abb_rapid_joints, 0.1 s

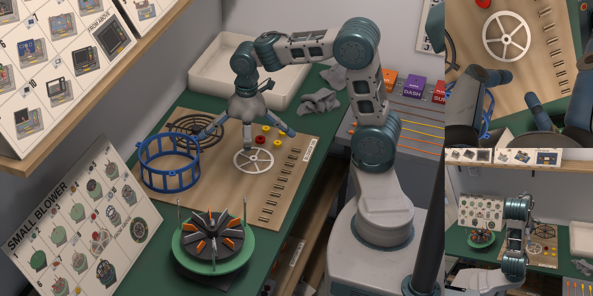R joints 66 -66 9 108 -1 63 -111, 472 -149 996, -1 1 -100, -37 93 1, 34, tips 0 -27 157, 124 0 138, 0 26 158, -124 0 138. Torso joints 591. Base. Camera -26 1258 2218, 29 -71 -64, -93 -36 -2
MoveAbsJ [66.5,-66.5,9.0,108.2,-1.0,63.2,-110.9], vmax, fine, tool0;
g_MoveTo 34.0;
Set_thumb [0.0,-26.5,157.4];
Set_index [123.9,0.0,138.3];
Set_middle [0.0,26.5,157.7];
Set_ring [-123.7,0.0,138.4];
Set_torso [591.1];
Set_base [0.0,0.0,0.0];

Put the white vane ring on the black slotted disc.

MoveAbsJ [69.3,-62.6,14.2,108.8,0.2,57.0,-115.0], vmax, fine, tool0;
g_MoveTo 34.2;
Set_thumb [0.0,-26.6,157.3];
Set_index [123.6,0.0,138.2];
Set_middle [0.0,26.1,157.6];
Set_ring [-123.4,0.0,138.1];
Set_base [0.1,0.0,0.0];
